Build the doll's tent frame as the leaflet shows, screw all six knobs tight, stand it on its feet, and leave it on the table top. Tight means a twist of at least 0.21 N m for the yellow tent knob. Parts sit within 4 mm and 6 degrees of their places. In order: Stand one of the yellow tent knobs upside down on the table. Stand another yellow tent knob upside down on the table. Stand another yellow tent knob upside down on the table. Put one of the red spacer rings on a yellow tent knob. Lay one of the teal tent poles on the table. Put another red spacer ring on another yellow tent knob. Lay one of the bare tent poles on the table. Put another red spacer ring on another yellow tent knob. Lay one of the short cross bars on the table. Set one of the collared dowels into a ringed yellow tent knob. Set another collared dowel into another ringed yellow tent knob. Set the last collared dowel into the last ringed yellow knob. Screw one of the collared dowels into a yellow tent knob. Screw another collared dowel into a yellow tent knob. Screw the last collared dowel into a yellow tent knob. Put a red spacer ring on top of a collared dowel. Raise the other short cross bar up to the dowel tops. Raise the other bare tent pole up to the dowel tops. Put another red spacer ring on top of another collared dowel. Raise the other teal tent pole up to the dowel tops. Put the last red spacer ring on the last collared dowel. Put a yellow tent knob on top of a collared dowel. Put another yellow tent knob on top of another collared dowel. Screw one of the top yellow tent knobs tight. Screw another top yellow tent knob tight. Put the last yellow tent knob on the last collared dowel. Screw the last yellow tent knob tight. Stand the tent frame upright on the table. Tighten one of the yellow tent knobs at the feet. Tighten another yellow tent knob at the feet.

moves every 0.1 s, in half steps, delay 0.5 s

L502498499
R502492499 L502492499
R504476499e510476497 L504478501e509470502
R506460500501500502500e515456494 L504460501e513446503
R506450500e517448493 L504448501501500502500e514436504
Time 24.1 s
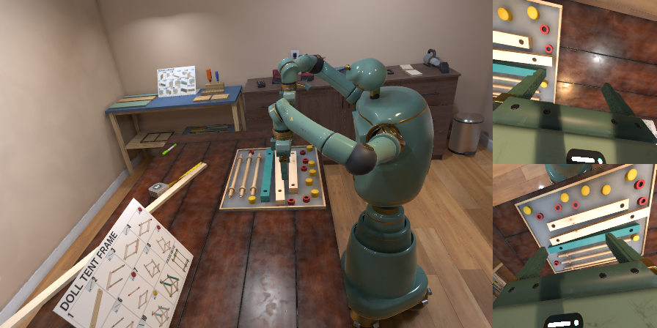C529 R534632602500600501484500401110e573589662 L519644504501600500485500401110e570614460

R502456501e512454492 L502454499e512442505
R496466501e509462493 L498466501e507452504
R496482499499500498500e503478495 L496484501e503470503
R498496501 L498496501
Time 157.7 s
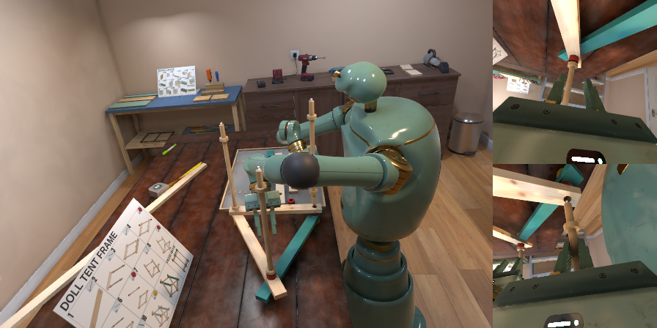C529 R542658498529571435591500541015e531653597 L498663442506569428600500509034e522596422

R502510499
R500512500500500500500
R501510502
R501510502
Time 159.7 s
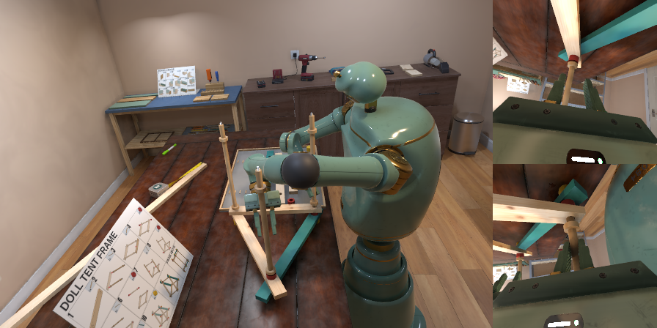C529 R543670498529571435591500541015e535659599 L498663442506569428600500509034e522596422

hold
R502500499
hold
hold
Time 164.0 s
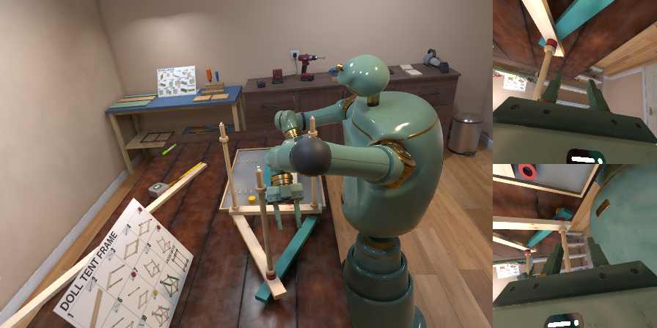C529 R542656527529570435591500541046e549647625 L515656440506569428600500509046e528585419

R502460499e508456498 L502460499e508452506
R502456499e506452498 L502456499e508448508
R500458500e506454498 L502458499e508452508
R500460500e506456500 L500462500e506454507
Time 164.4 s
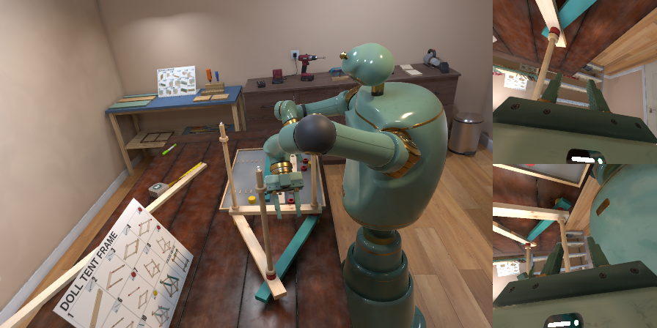C529 R542646527528571435591501541046e550637625 L515646440506569428600500509046e531573421

R500460500e506456498 L500462500e506454507
R500458500e506454498 L500458500e506450507
R502454499e504452499 L501454502e508448508
R502458499e504456499 L502458501e506452507
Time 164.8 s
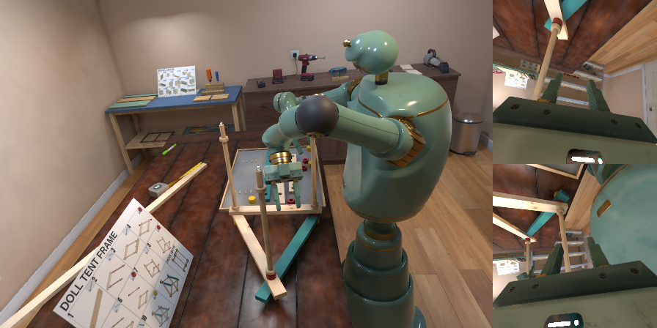C529 R542638527529571435591501541046e552627625 L515638440506569428600500509046e533562423

R500460500e504456499 L500460500e506454507
R500462500e504456501 L500462500e504454507
R500460500e504456501 L500458500e506452507
R500460500499500498500e504458499 L502460499e504452507
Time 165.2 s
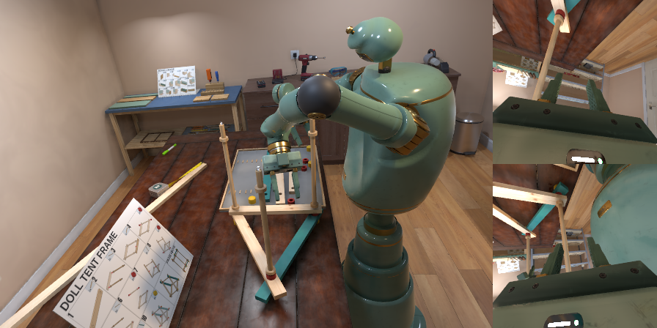C529 R541629527529571435591501541046e553618624 L515629440506569428600500509046e534552424

R500460500e504456499 L502460499e505452509
R500466500e504458501 L500466500e501454510
R500474500e507466502 L500474500e499462511
R502486501e504480501 L500486500e501476510
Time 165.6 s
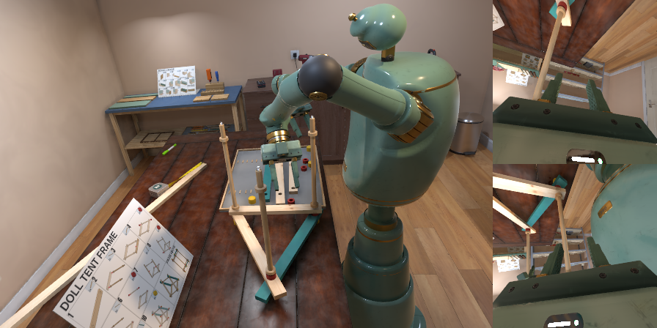C529 R541620527529571435591501541046e554608624 L515620440506569428600500509046e536542426

R502496501 Le502490506
hold
L500498500
hold
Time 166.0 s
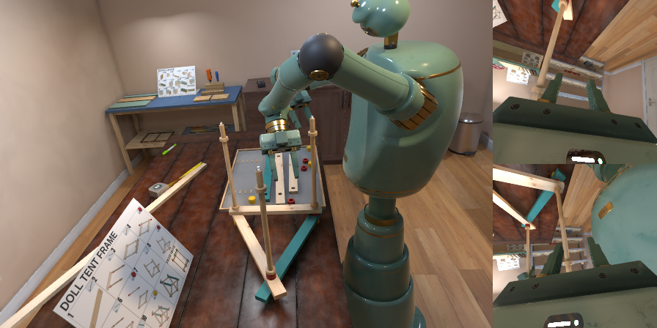C529 R541613527529570435591500541046e555599624 L515613440506569428600500509046e536532428

hold
B499503500
B497511500
B494522500
B492530500
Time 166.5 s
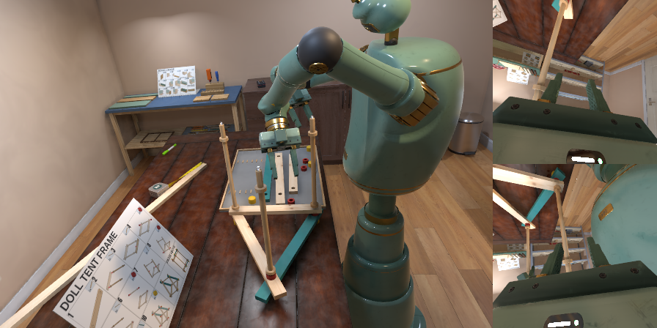C529 R541612527529570435591500541046e556596625 L515612440506569428600500509046e536529429

B491534500
B492531500
B494524500
B497512500
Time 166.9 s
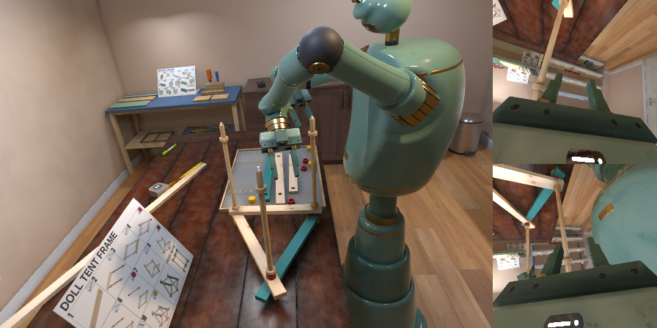C529 R542612525529570435591500541046e556596623 L515612438506569428600500509046e537529427

hold
hold
hold
hold
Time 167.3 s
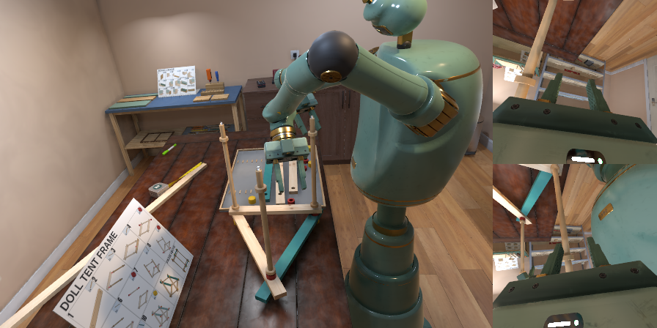C529 R544612510529571435591500541046e558596609 L518612422506569428600500509046e539529414

R500484494497482519500 L497484497504484515500e506506476
R501470496494462539500 L492464500509466533500e514512448
R500456494492442554500 L487448499512448549500e524510437
R499448490491430563500 L487438497514436558500
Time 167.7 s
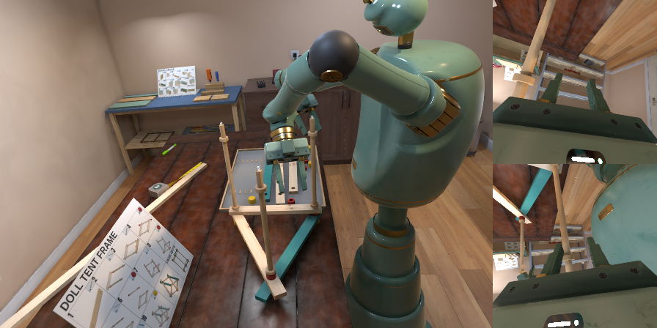C529 R544612509529570435591500541046e558596606 L518612422506569428600500509046e539529411

R499444490491424565500 L485434498517428560500
R502442491493420562500 L485432500516426558500
R502442491494418560500 L484432500515424554500
R500444492493416558500 L484432500516422550500
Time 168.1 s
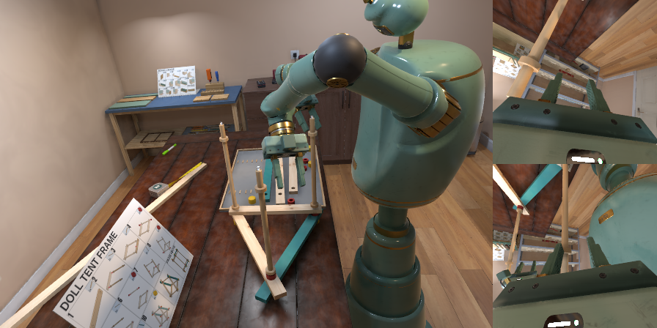C529 R544608508528574438580517557046e556593605 L517607422506573432596515525046e541530405

R500446492495414555500 L484440500517420547500
R500448492498412552500 L484448500516420543500
R499454490500412550500 L483458499518418541500
R497460490498408546500 L482468501517414539500
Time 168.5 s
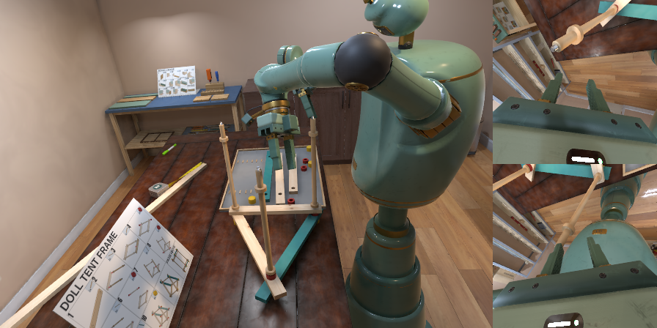C529 R544596506523583449521547586046e549580600 L513593422505583444555544571046e548529395

R500468492500408544500 L484482500518414534500
R500474492503406541500 L482492501519414530500
R499482490504406536500 L481502499518412526500
R499490488505404534500 L481512499519410524500
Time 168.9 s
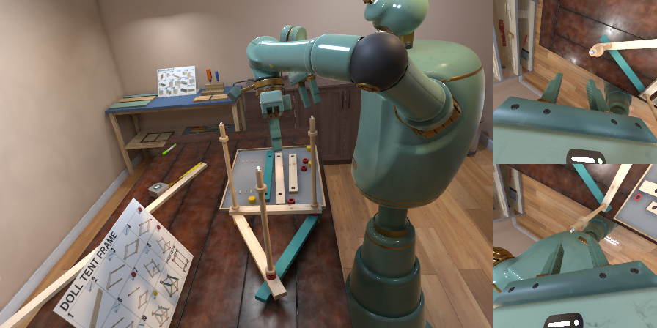C529 R543584505518590460448543574046e544565594 L509581422504591458490542590046e552529390

R499502488507402531500 L482520501518410520500
R499510488508402529500 L480526502519410517500
R499520488509402524500 L480530502520410513500
R499526488510400520500 L482530501519412509500
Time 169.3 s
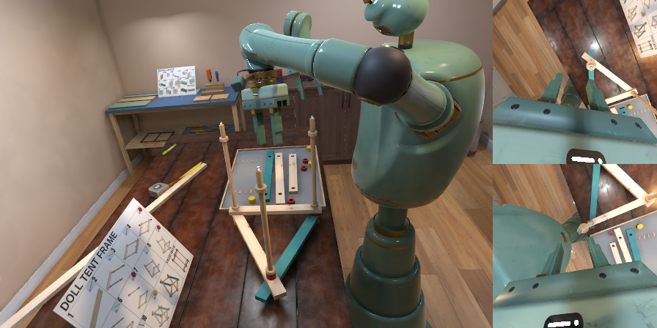C529 R543578502512596473402515511046e544549585 L505578422503597475422518560046e552535385

R498528486511400518500 L485526500516424506500
R499528488513404515500 L490518501513444503500
R499524490511416511500 L494508502507470502500
R500518494510436507500 L498502501502490501500
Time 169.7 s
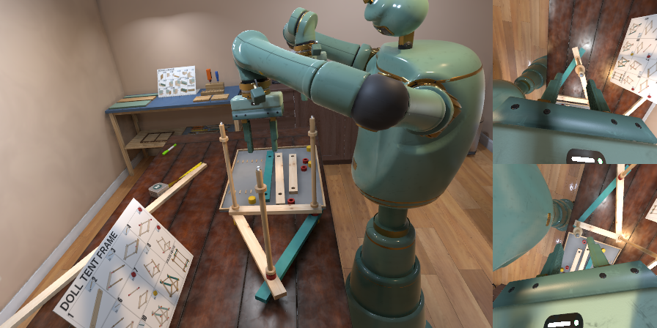C529 R543579500507599485413498451046e544543580 L501583422502599488400503508046e551543381

R499510498505464503500
hold
hold
R502498499
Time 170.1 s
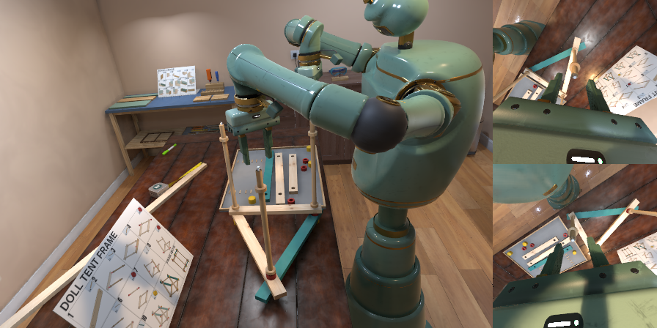C529 R542585497501600497468497405046e543538572 L498588422502600499408501460046e550551378

hold
hold
hold
R502530506 L501528502
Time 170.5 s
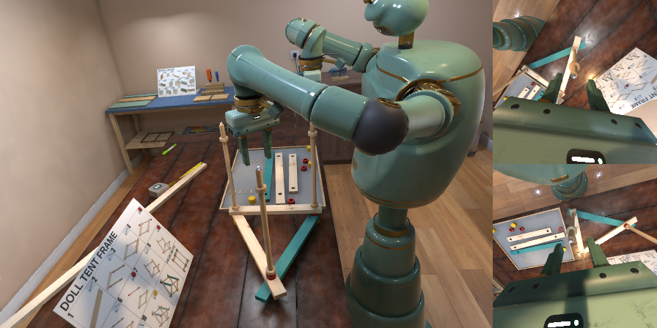C529 R542587497500600500490500400046e543537569 L498588422501600500409501458046e550552378

R501562510e482544509 L501560504
R498582509 L501582502
R500584506 L501586502
R501572504501500502500 L502572499
R503552503 L502552501
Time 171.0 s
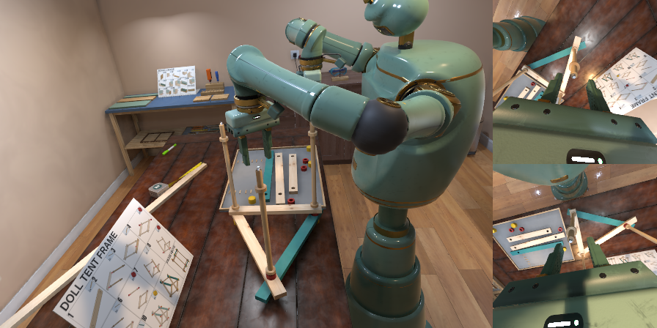C529 R542587497500600500490500401046e543537569 L497588422501600500409501458046e550552378

R504526501 L502526501
R502508501
hold
hold
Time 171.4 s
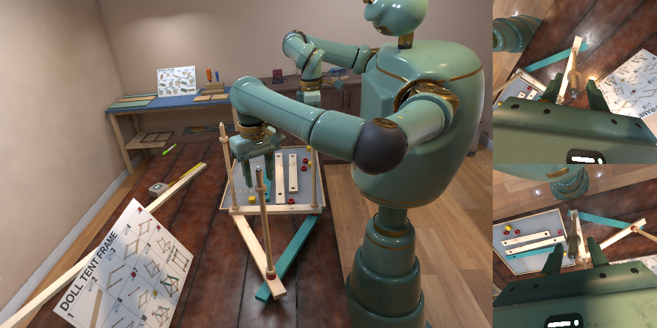C529 R542605498500600500490500401046e540547570 L498606423501600499409501458046e550560376

R500498500500500500460 L500500500500500500460
R500498500500500500460 L500500500500500500460
R500500500500500500463 L502498499500500500471
hold
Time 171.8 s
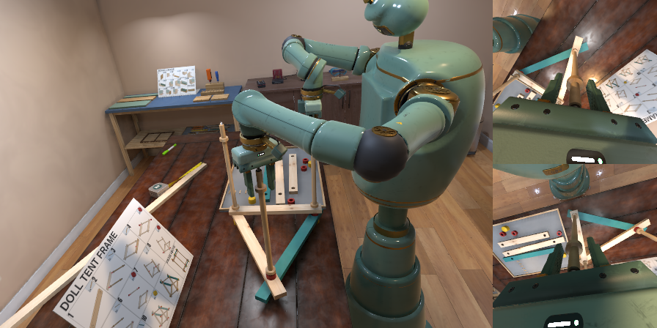C529 R542610499499600501490500401046e538551570 L498611423501600499409501458046e550564375

hold
R502500499
hold
hold
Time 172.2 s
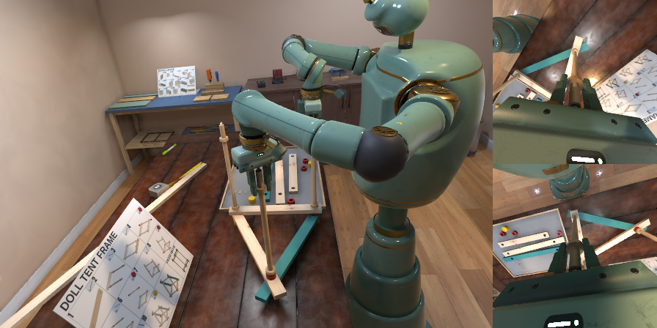C529 R542610499499600501490500401029e538551571 L498611423501600499409501458029e550564375

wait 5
R501506502500548500500 L501504502500546500500
R501510502500598500500 L500506500500594500500
R501510502500618500500e492534502 L500508500500614500500e502484499
R500510500500622500500e491538498 L500508500500618500500
R500510500498622499500 L500508500500618500500
R500510500498620499500 L499508498500616500500
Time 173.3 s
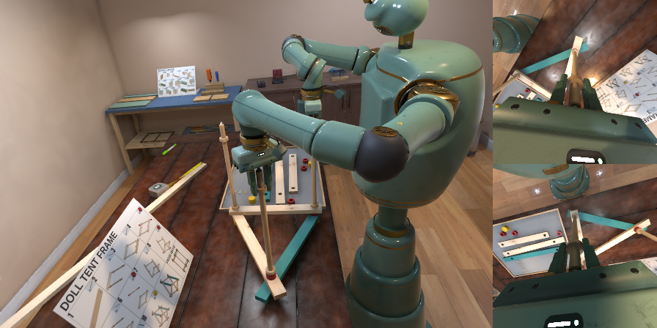C529 R542610498499600501490501401029e538551570 L498611423501600499409501458029e550564375

R500510500500620500500 L499508498500616500500
R500510500500622500500e494538493 L499508498500618500500
R498510501500622500500e495544495 L500508500500618500500
R498510501499622498500 L500508500500618500500
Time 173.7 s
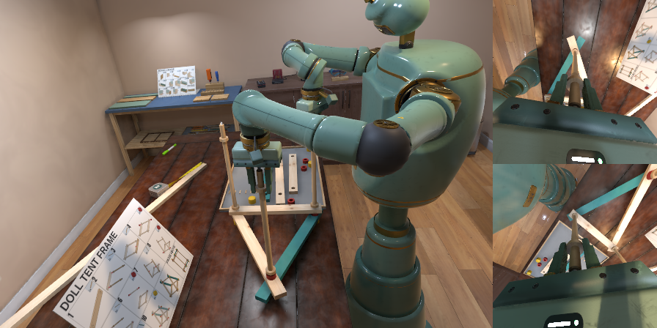C529 R542610499499600501422500437029e537555570 L498611423501600499406501533029e551561375

R500510500499622498500 L498508501500618500500
R500510500500622500500 L500508500500618500500
R500510500500622500500 L499508498500618500500
R500510500499620498500e498546494 L499508498502616499500
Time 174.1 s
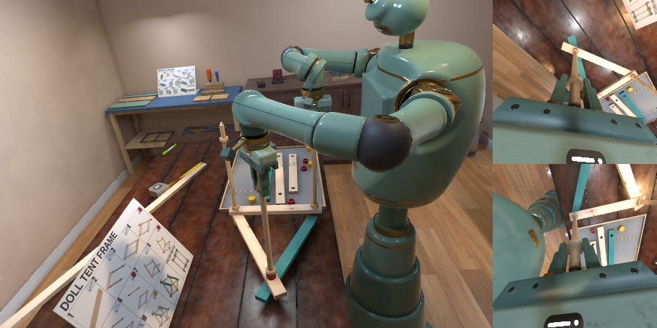C529 R542610499499600500402499519029e536561570 L498611423501600499462501593029e551559375

R500510500499620498500 L498508501502616499500
R498510499499622498500e500532492 L500508500500618500500
R498510499500622500500e499516498 L500508500500618500500e502488501
R500510500500622500500e500508500 L499510498500618500500e501484504
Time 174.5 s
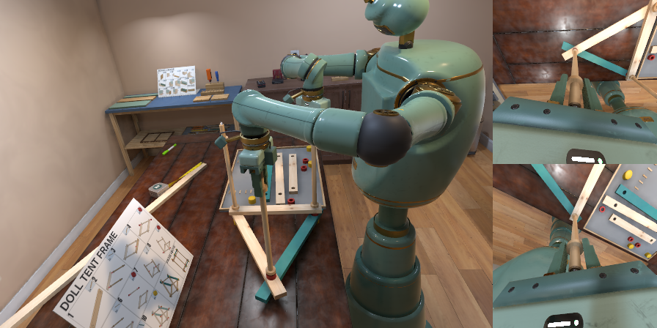C529 R542610499499600500454499589029e535568569 L498611423501600499546501589029e551556376

R500510500500622500500e501506502 L499510498499616498500e501490502
R498510501500622500500e501512502 L499510498499618498500
R498510501500622500500 L499510498500618500500
R500510500500622500500 L499510498500616500500
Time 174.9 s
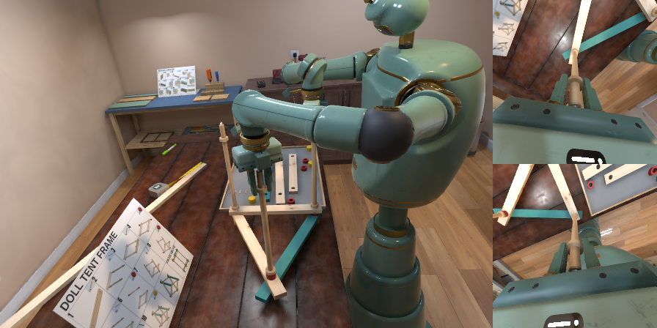C529 R542610499500600500539500592029e535574568 L498611423501600499597500524029e551555376

R499510498500622500500 L499510498500618500500
R498510499499614498500 L498510499500610500500
R498510501499574498500 L498510501500570500500
L500510500500528500500
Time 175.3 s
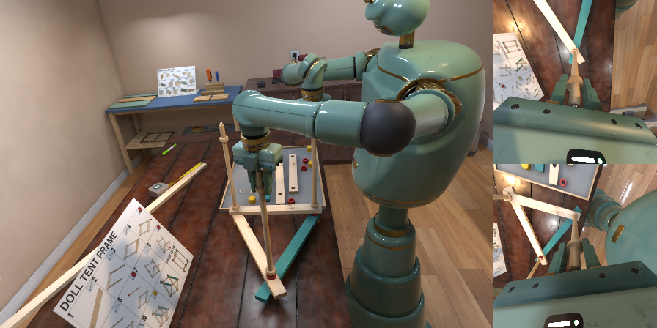C529 R543610499499600500596501528029e535575568 L498611423501600499581499442029e552552376

hold
hold
R498500499500500500500 L498500499
hold
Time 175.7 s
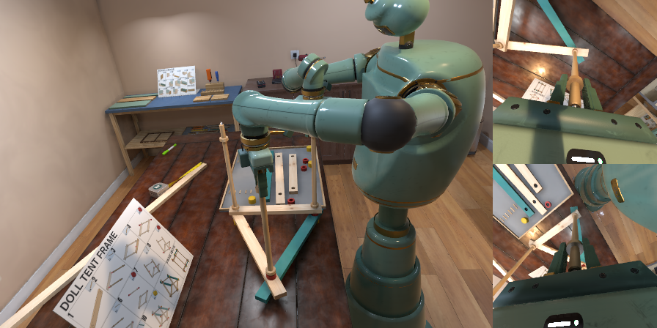C529 R543610498499600501583501445029e535581565 L498611423501600500512499401029e552551377

hold
hold
hold
R502500501500500500510 L502500499500500500510
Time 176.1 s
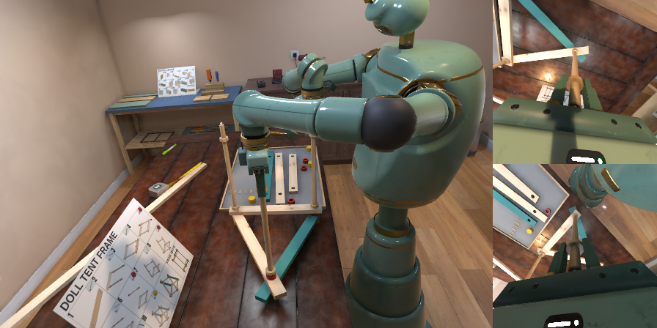C529 R543610499499600501576501435029e535582565 L498611423501600499500499400029e552550377

R500500500500500500508 L500500500500500500508
hold
hold
R502500501500486500500 L502500501500486500500
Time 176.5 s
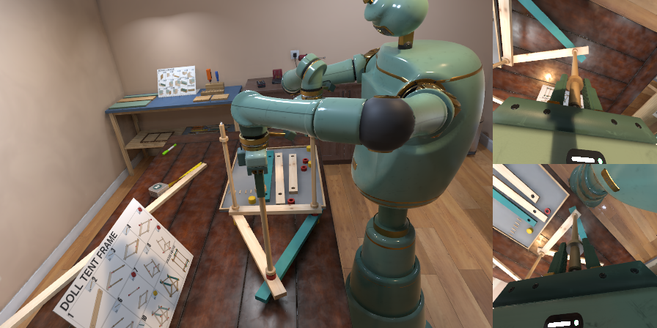C529 R542610498499600501576501435029e535582565 L498611423501600499500500400029e552550377

R502504501500444500500 L502504499500444500500
R500508500500406500500 L502506499500404500500
R500504500500388500500 L500504500500386500500
R502500499500386500500 L500500500500386500500
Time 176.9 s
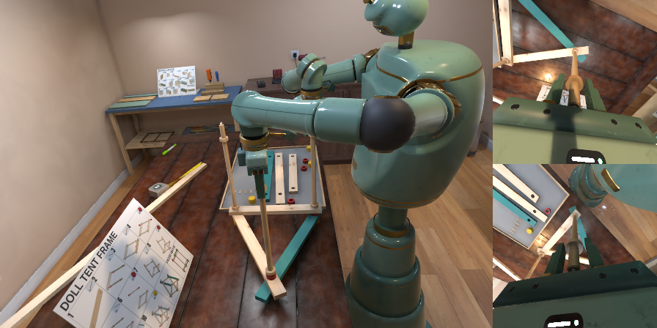C529 R542610498499600501576501435037e535582565 L498611423501600500500500400037e552550377

R502496501500384500500e500472506 L500498500500386500500
R500496500500384500500 L502498499500384500500
R500498500500386500500 L502498499500386500500
R500498500500384500500 L502498499500384500500
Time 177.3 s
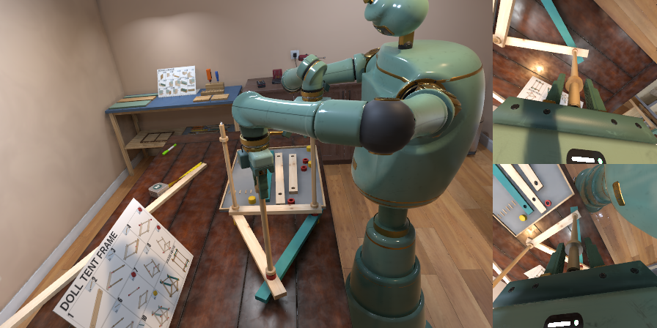C529 R542611498499600501595501468037e535580566 L498612423501600499536499407037e552552376

R502498501500384500500 L501498502500384500500
R501498502500386500500 L501498502500386500500
R500496500500386500500 L501498502500386500500e498502501
R500496500500386500500 L502498499500384500500
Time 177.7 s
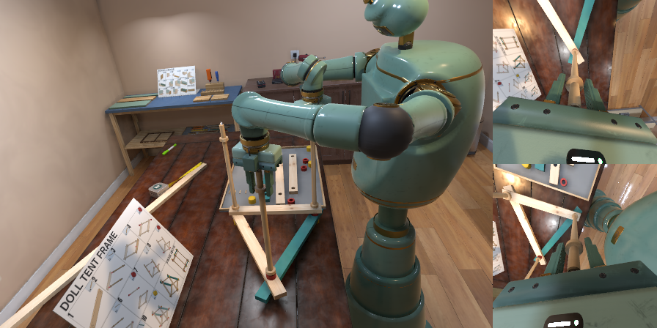C529 R542611498499600500587500550037e535573568 L498612423501600499594499465037e552554376

R502498499500386500500 L502496499500388500500
R502498499500386500500e504478499 L502498499500386500500
R500498500500386500500 L500500500498386501500
R500498500500384500500 L500500500498386501500
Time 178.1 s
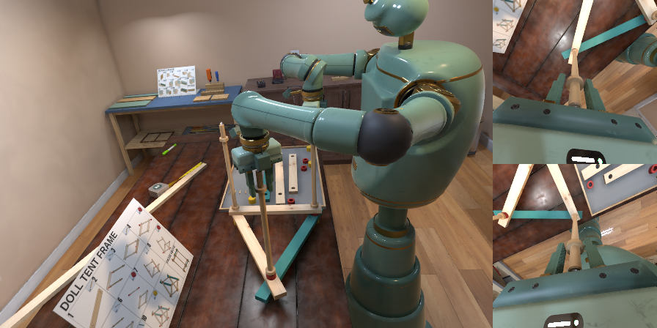C529 R542611499499600500520500598037e536565570 L498611423501600499588499547037e551556376

R501498502500384500500 L501500502500386500500
R502500501500386500500 L502500501500386500500
R502500499500386500500 L502500499500386500500
R500498500500386500500 L500498500500386500500
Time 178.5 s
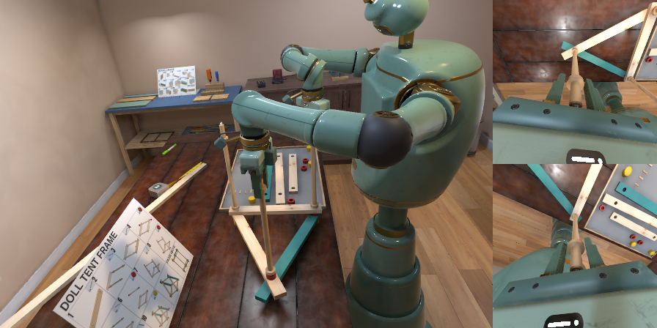C529 R542611498499600501440499580037e537559570 L498611423501600499523500597037e551557375

R500498500502386499500e504484499 L500500500500386500500
R501500502502386499500 L502500501500384500500
R501500502500386500500 L502498499500386500500e498508501
R502498499499384498500 L502498499500386500500
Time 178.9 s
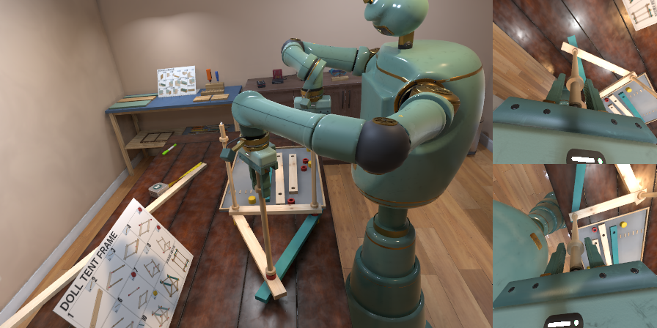C529 R542611499499600500400499506037e538553571 L498611423501600499442502581037e551560375

R502498499499384498500 L500500500500384500500
R502500499500386500500 L501500502500386500500
R500500500500386500500 L501500502500388500500
R500498500502384499500 L502500501500400500500
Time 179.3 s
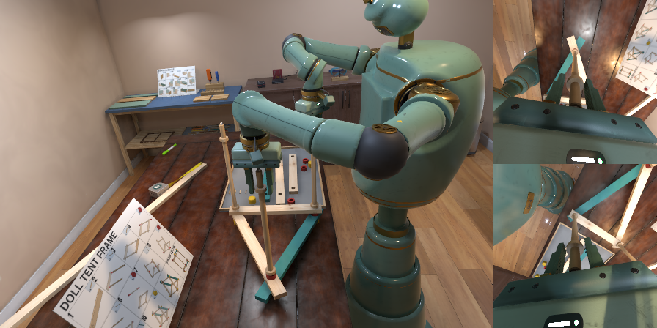C529 R542611499499600501429500430037e539549570 L498611423501600499401501510037e550563375

R500498500500386500500 L502500499500442500500
R502500501500398500500 L502500499500480500500
R502500501500440500500 L500498500
R502500499500480500463 L500498500500500500463
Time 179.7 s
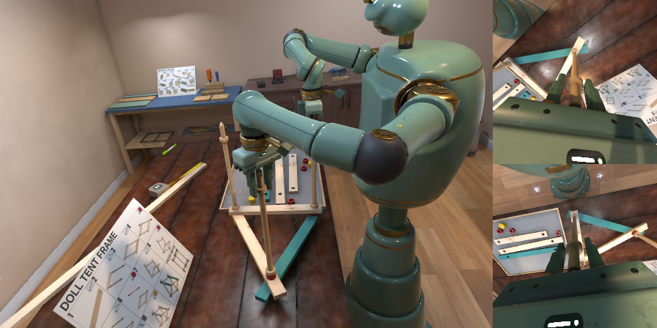C529 R542611499500600500506500400037e540545570 L498611423501600499426500433037e550565375

R500500500
hold
hold
R500500500501514502500 L501500502500514500500
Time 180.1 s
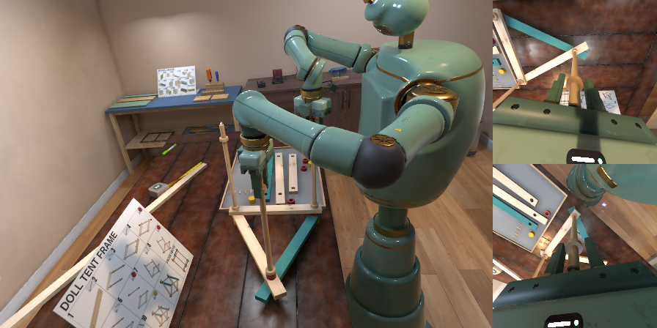C529 R542610499500600500576500435037e541542570 L498611423501600499465499406037e550567375

R500504500501556502500 L501504502500556500500
R500508500500594500500e492522500 L500508500500596500500e504486501
R501508502500612500500 L502508499500614500500
R501508502500614500500 L500508500500616500500
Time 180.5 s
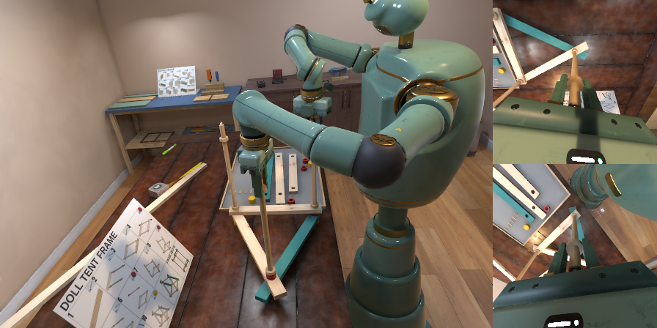C529 R542610499500600500582500443029e541542570 L498611423501600499465499406029e550567375

R500508500500614500500 L499508498499614498500
R500508500499616498500 L499508498499616498500
R500508500499616498500 L500508500499618498500
R500508500500612500500 L500508500500614500500
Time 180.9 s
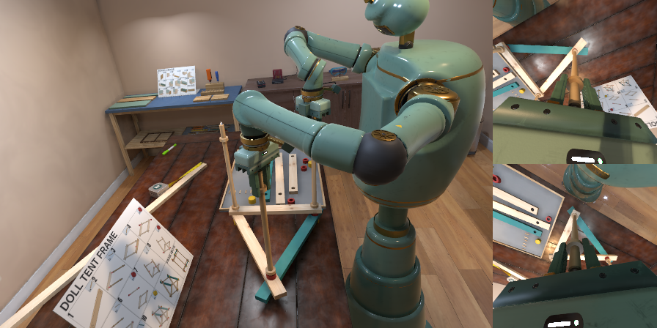C529 R542611499499600500547501411029e541544570 L498611423501600499426500433029e550566375

R500508500500614500500e492528500 L502508499500614500500
R498508501500616500500e491532505 L501508498500616500500
R498508501499616498500 L500508500500618500500
R500508500499614498500 L500508500500618500500
